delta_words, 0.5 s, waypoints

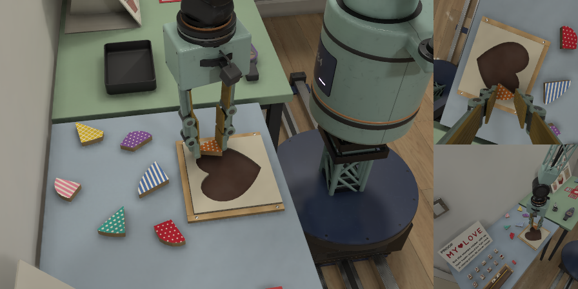R -13 664 667, 0 100 1, -93 0 -38, 40. Base. Camera 1511, 0 71 70, 100 -1 0

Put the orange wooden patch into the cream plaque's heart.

R down 7 tipnear 1 close 6 B500500500
